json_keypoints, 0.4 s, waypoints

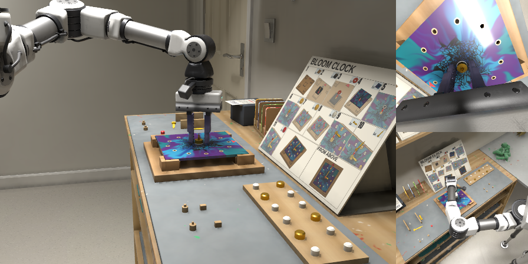R 707 -93 891, 0 0 -100, -61 79 0, 29. Base. Camera 42 -823 1182, 65 71 -27, 74 -67 0
{"arm": {"points": [707.0, -92.9, 1010.8, 721.9, -112.1, 890.8, 692.0, -73.7, 890.8]}, "base": [0.0, 0.0, 0.000]}

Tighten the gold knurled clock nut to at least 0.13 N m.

{"arm": {"points": [707.0, -92.9, 1010.3, 731.3, -92.3, 890.3, 682.7, -93.3, 890.3]}, "base": [0.0, -0.1, 0.000]}
